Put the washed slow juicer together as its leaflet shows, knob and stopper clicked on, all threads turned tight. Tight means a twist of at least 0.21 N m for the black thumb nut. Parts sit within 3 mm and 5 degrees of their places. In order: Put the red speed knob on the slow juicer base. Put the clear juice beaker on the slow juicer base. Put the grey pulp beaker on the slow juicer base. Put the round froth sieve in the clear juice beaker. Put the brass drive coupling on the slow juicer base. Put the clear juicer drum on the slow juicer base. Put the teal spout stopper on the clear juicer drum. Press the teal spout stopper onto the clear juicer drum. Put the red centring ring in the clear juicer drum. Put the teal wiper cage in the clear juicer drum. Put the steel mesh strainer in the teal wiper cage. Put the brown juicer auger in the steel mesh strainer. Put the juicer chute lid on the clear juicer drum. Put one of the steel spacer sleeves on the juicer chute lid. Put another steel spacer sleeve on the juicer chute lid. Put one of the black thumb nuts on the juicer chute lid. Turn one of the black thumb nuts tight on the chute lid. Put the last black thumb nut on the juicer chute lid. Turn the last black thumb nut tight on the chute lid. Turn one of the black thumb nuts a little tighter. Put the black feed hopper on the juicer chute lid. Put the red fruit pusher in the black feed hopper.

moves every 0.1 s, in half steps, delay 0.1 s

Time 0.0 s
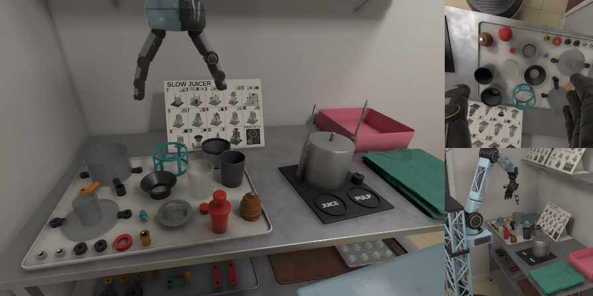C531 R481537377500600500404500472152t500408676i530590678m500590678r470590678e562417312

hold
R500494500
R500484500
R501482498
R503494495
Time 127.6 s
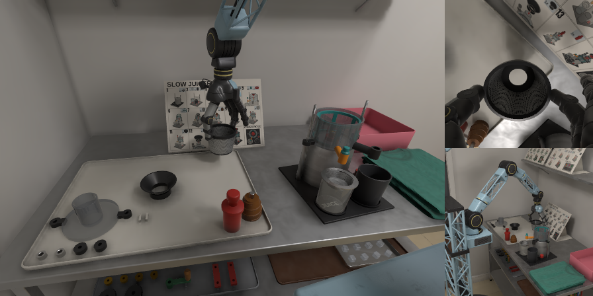C531 R506587432500600500567500574103t500433676i530602673m500559678r470600674e544447351

R572410484i500495502r500497501e559442457
R576412483
R580414482i500496502r500498501
R578414482
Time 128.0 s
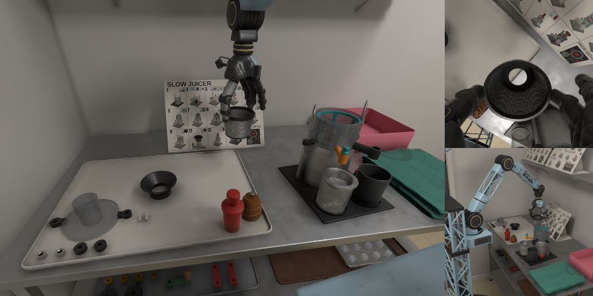C531 R521569428500600500567500574103t500433676i530596675m500560678r470596676e555435341

R580418482
R583418483
R584420481
R586422482
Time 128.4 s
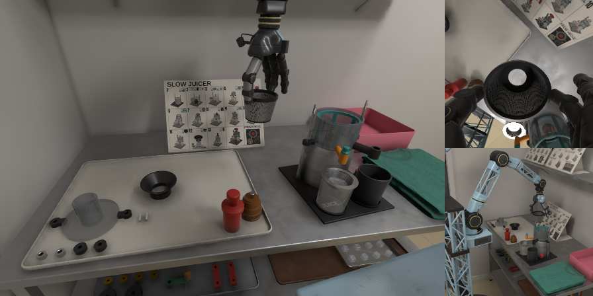C531 R537553425500600500567500574103t500433676i530595677m500560678r470595676e565426330

R590428481
R592432481
R596438480
R600444478
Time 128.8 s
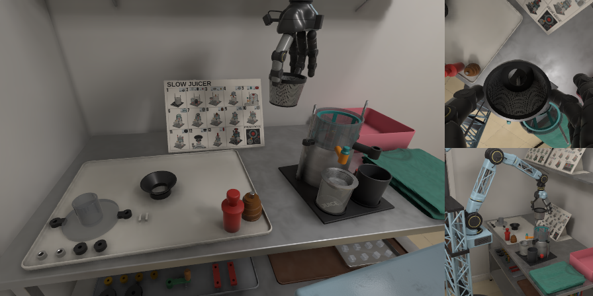C531 R555538421499600500567500574103t500433676i530595677m500560678r470595676e574419319

R606460477
R610478476
R608498476
R606516477
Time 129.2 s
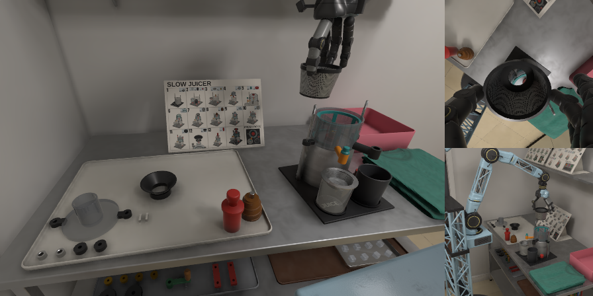C531 R576531416499600500567500575103t500433676i530595677m500560678r470595676e580415311

R590532481
R569544485
R541544491
R517538495
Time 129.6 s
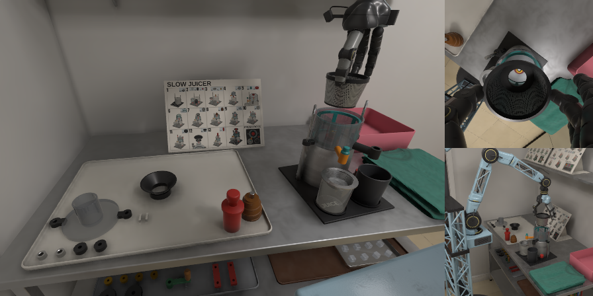C531 R593538412499600500567501574103t500433676i530595677m500560678r470595676e584415310

R502522499
R498510501
hold
hold
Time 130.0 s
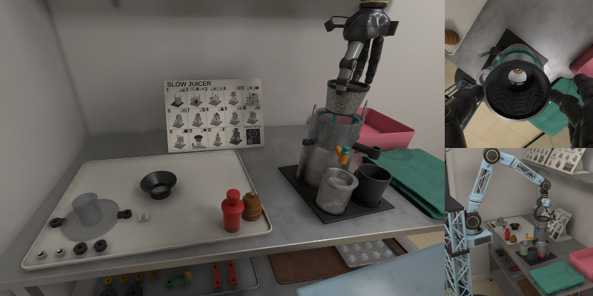C531 R594542412500600500567500574103t500433676i530595677m500560678r470595676e585415312

hold
R500508500501500498500
R499518498
R498528499501500498500
R500530500
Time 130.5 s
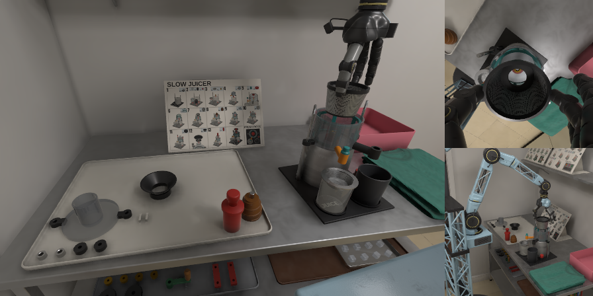C531 R594544412501600500567499575103t500433676i530595677m500560678r470595676e584416313

R501536502
R500540500
R500544500
R500544500
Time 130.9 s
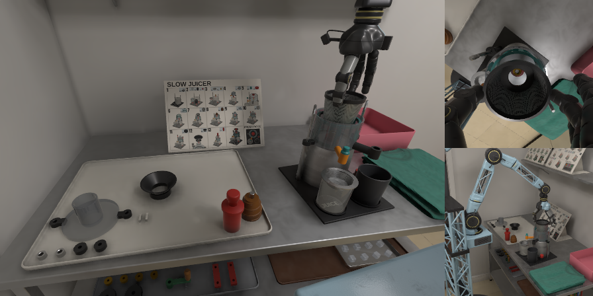C531 R594552412502600500567499574103t500433676i530595677m500560678r470595676e584417316

R500540500
R499534498
R499524498
R500516500
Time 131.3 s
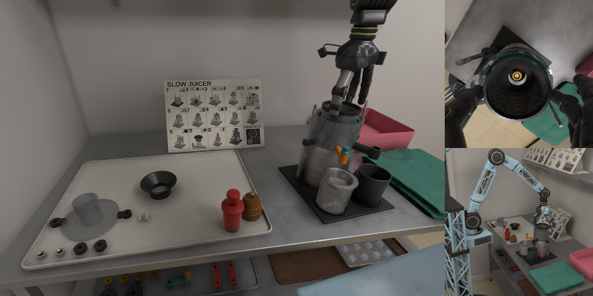C531 R594560412502600500567499574103t500433676i530595677m500560678r470595676e584419321

hold
R500502500
hold
hold
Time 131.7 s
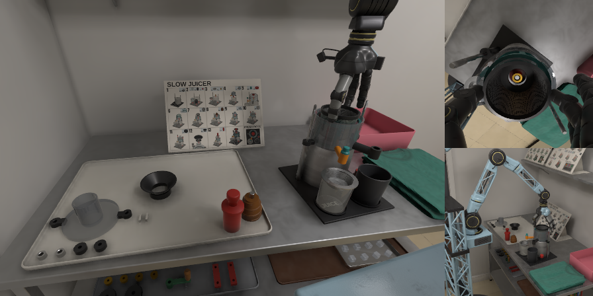C531 R594562412501600500567499574103t500433676i530595677m500559678r470595676e584420322

R502500499
hold
hold
R502498499
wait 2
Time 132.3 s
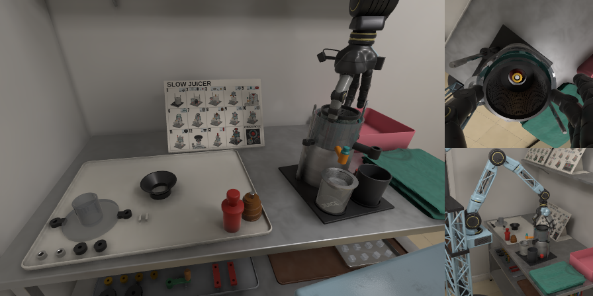C531 R594562412501600500567499574103t500433676i530595677m500559678r470595676e584420322

hold
R500500500t500505501m500493500
Rt500501500m500500501
Rt500499500m500501500
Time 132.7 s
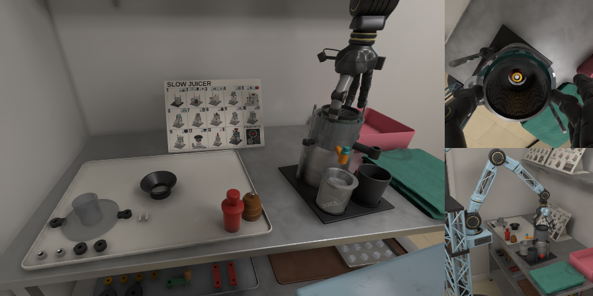C531 R594562412501600500567499574104t500432676i530595677m500559678r470595676e584420322

hold
Rt500499500m500501499
Rt500499500m500502500
Rt500498500
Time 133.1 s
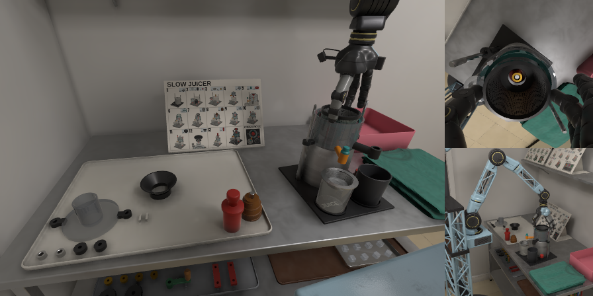C531 R594562412502600500567499574106t500431676i530595677m500560678r470595676e584420322

Rm500503500
hold
hold
R500486500m500504500
R496470501
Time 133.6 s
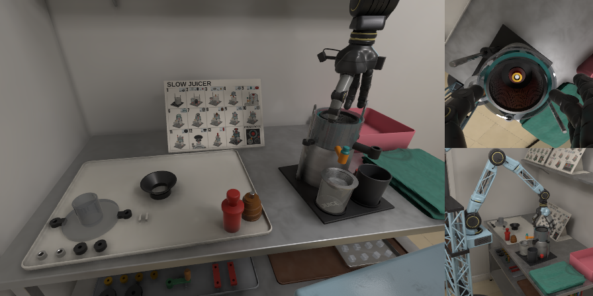C531 R594562412502600500567499574108t500430676i530595677m500561678r470595676e584420322

R477462498t500498500i500510495m500504500r500510495
R453468494500496500500t500496500i500517491m500505500r500517491
R423486492500490500500t500496500i500523486m500505500r500517490
R402504490498484501500i500518487m500504500r500516489
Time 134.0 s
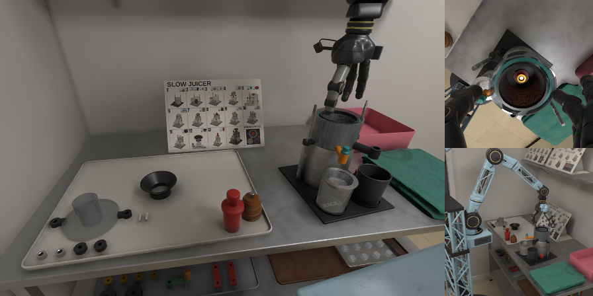C531 R588555411501600501565498576116t500427676i530607670m500567678r470607670e583418318

R393518480498478501500r500514489
R394522469500474500500t500496500i500507494m500499500r500512491
R398522456501472502500t500499500m500495500
R403522442499472502500t500504500m500491500
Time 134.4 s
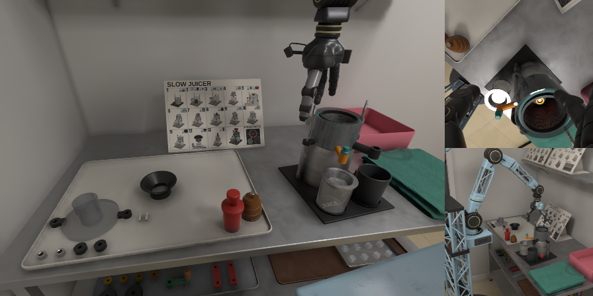C531 R567559407502600501553498585122t500423676i530620662m500569678r470624658e578417316

R410524436499472502500t500509500m500489500
R414524428498472501500t500511500m500489500
R420524422500472500500t500511500m500489500
R422526420499472502500t500509500m500489500
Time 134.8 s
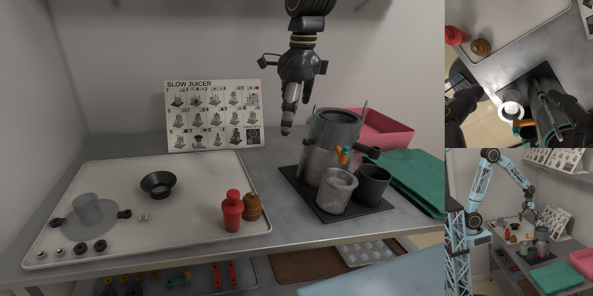C531 R549564393501600500535499594101t500432676i530625657m500556678r470625657e573416312

R426532421499472502500t500508500m500488500
R431542424499472502500t500508500m500488500
R439558430498474501500t500509500m500495500
R446574438498476501500t500510500m500495500
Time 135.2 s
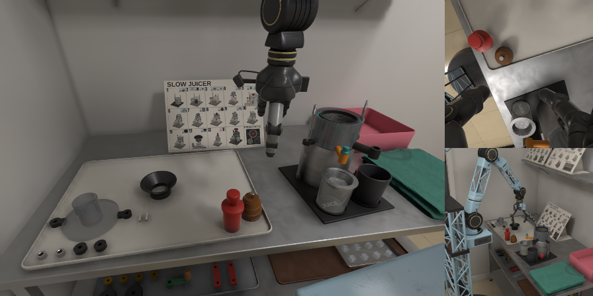C531 R534571377500600500515500599078t500441676i530625657m500543678r470625657e570415308

R458588454499480502500t500510500
R470596467501488502500t500510500m500497500e464532566
R484588481501494502500t500511500e464536566
R493574491t500501499m500496499r500499500e468534557
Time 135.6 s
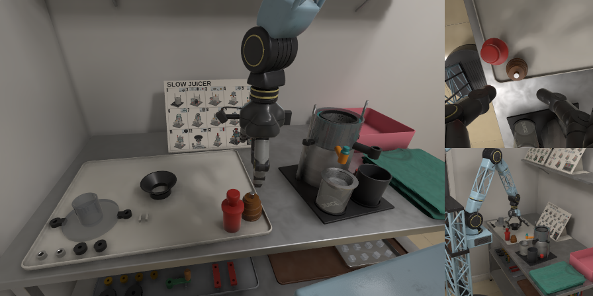C531 R526589368501600500503500600064t500452676i530625657m500539678r470625657e562420318

R497552497t500503499i500497502m500491498r500497503
R499534498t500502500i500500499m500501500r500500499
R500516500t500501500i500501499m500501500r500501499
Rt500504500m500504501r500501499
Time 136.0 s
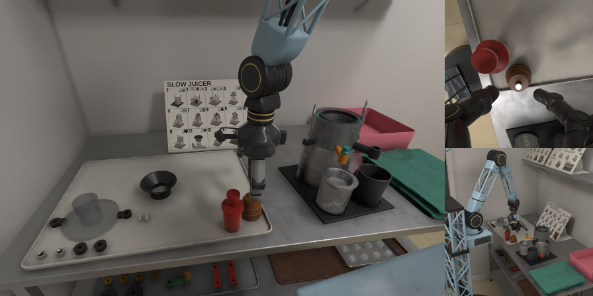C531 R525599368500600500503500600056t500456676i530623658m500536677r470623659e556425327

R502500499
Rr500505496
Rm500501500
R500508500r500501498
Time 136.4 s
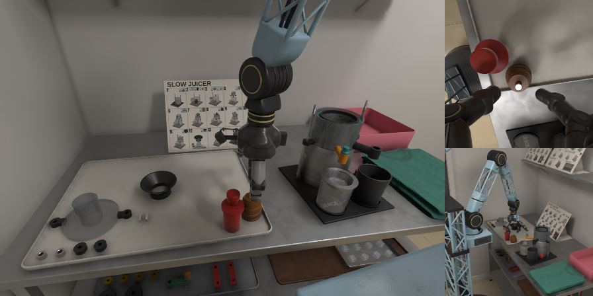C531 R525599368500600500503500600056t500459675i530625657m500538678r470624658e556426327

R500522500
R502536499499500498500
R502544501r500501500
R500542500t500503500m500497500
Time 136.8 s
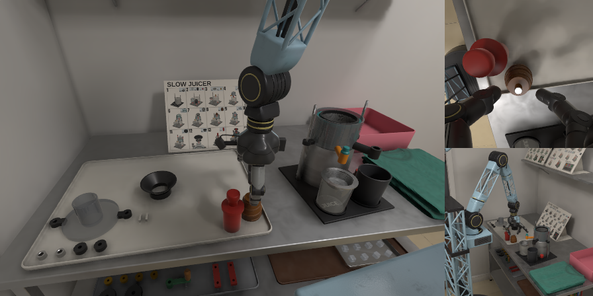C531 R526604368501600500503500600056t500459675i530625657m500538678r470624657e554428330

R500532500t500506500m500493500
R500520500t500509500m500490500
Rm500494500
Rt500504500i500499501m500495499r500499501
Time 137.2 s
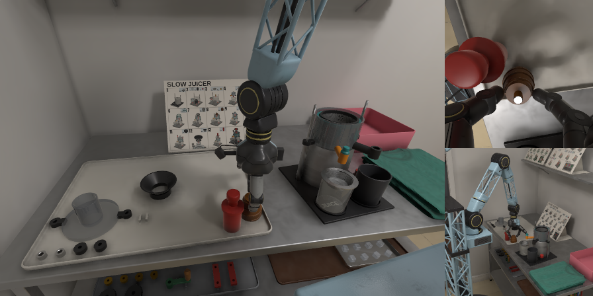C531 R526610368501600500503500600042t500465676i530625657m500531678r470625657e550432335

Rt500507499i500494505m500489497r500496504
Rt500512497i500493506m500482494r500492507
Ri500493506r500491507
Rt500513496i500492506m500482494r500492507
